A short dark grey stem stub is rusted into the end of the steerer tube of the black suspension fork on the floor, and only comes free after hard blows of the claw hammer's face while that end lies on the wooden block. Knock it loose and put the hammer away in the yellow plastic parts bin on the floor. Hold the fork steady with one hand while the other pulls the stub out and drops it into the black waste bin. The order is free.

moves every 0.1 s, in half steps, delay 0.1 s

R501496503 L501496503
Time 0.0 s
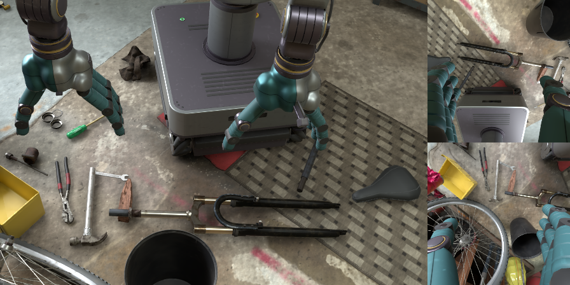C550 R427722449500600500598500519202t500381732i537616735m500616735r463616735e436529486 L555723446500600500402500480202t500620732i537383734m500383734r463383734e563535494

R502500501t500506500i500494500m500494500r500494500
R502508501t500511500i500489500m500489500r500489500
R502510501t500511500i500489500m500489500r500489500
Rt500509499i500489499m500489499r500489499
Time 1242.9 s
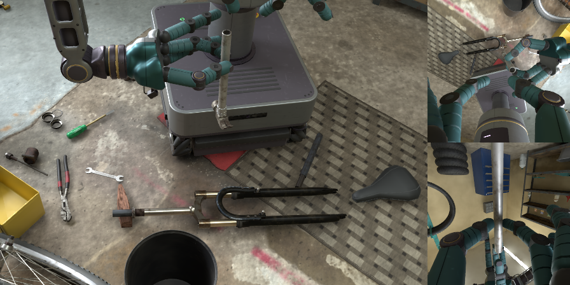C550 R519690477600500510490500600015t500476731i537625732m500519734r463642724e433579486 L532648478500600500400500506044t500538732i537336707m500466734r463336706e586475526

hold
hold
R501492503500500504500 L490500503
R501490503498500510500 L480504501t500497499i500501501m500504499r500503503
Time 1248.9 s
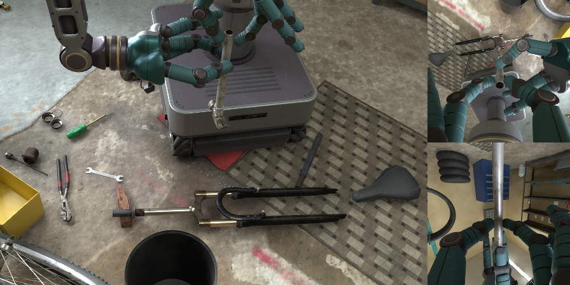C550 R519689477599510510490500600015t500476731i537625732m500519734r463642724e434570484 L523671479500600500400500506021t500528732i537341711m500479735r463337708e570489516

Lt500494499i500496496m500505498r500499499
Lt500486496i500500499m500515493r500503503
Lt500479493i500505504m500524488r500508507
Lt500480492i500508506m500527487r500512510
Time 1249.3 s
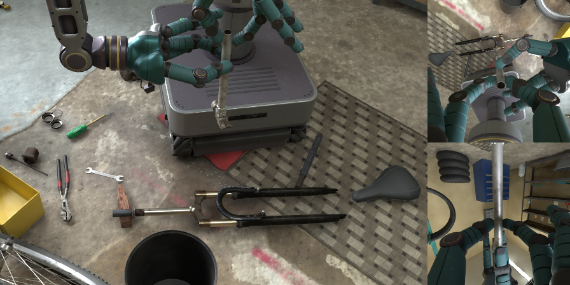C550 R519689477599510510490500600015t500476731i537625732m500519734r463642724e434570484 L523671479500600500400500506017t500529732i537343713m500483734r463339709e570489516

Lt500480493i500507505m500528487r500512509
Lt500481493i500505504r500511508
Li500502501r500508505
Lr500509506
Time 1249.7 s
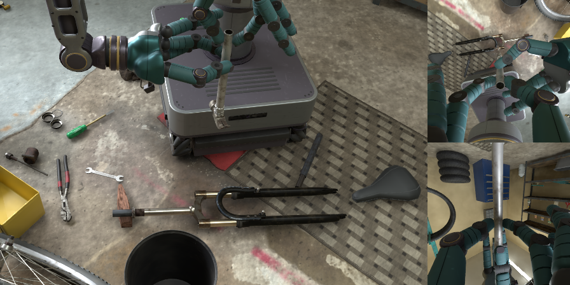C550 R519689477599510510490500600015t500476731i537625732m500519734r463642724e433570484 L523671479500600500400500506015t500527732i537357724m500483734r463353720e570489516

Li500501500r500509505
R499496502t500509497m500485494 Li500505503r500509505
Rt500501500m500499500 Li500507504
Rt500499500m500501500 Li500508504r500507503
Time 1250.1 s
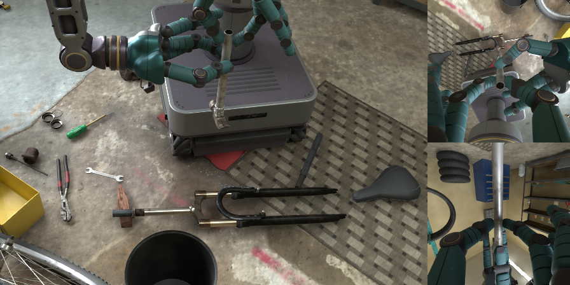C550 R519689477599510510490500600016t500475731i537625732m500519734r463642724e433570484 L523671479500600500400500505015t500527732i537358724m500483734r463363727e570489516

Rt500498500m500501500
Rt500498499m500501499 Li500505503r500506503
Rt500497499m500502499 Li500507503r500507503
Rt500491500i500516492m500511500r500509494
